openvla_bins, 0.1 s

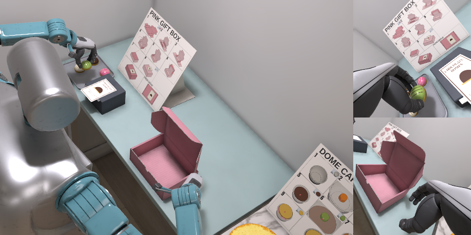R 25 238 1413, -24 50 83, 56 -63 54, 50, tips 15 14 124, 21 79 125, 4 79 125. L -351 -216 1762, -10 65 75, -70 49 -52, 32, tips 15 -19 124, 21 -67 126, 4 -66 125. Base. Camera 1319, 11 -66 -74

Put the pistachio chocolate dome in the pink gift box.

128 128 128 128 128 128 132 128 128 128 128 128 128 128 128 128 137 142 117 126 138 139 47 128 128 128 128 128 128 128 128 128 128 128 128
